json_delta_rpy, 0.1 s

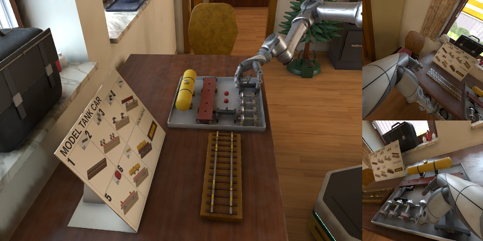R 580 -311 67, 30 75 -59, 92 -38 -2, 42, tips 12 11 134, 16 91 136, 6 47 81, -11 43 71. L 532 350 291, 31 -76 -57, -88 -46 12, 104, tips 9 10 133, 25 -112 135, 6 -113 135, -11 -113 131. Base. Camera 1066 740 707, -15 -80 -58, -97 22 -5

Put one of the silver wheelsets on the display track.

{"right": {"position": {"x": 1.1, "y": 2.3, "z": -5.6}}}
